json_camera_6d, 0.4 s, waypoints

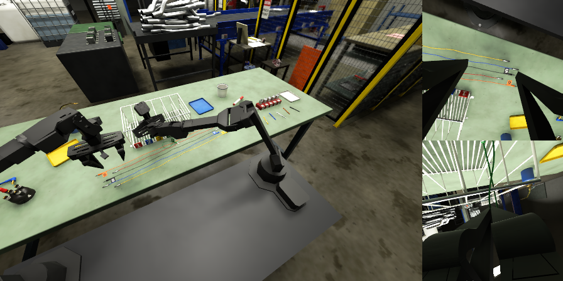R -348 -88 723, -72 -22 65, -63 58 -51, 0. L -361 77 527, -1 68 73, -87 36 -34, 66. Camera 654, 0 -66 -75
{"right": {"position": [-0.348, -0.088, 0.723], "rotation": [0.268, 0.782, 0.562, -0.635, 0.583, -0.507], "gripper": 0.000}, "left": {"position": [-0.361, 0.077, 0.527], "rotation": [0.491, 0.642, -0.589, -0.871, 0.356, -0.338], "gripper": 0.066}}

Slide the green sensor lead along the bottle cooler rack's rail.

{"right": {"position": [-0.329, -0.050, 0.736], "rotation": [0.268, 0.772, 0.577, -0.639, 0.590, -0.493], "gripper": 0.000}, "left": {"position": [-0.360, 0.076, 0.528], "rotation": [0.489, 0.647, -0.585, -0.872, 0.355, -0.337], "gripper": 0.066}}
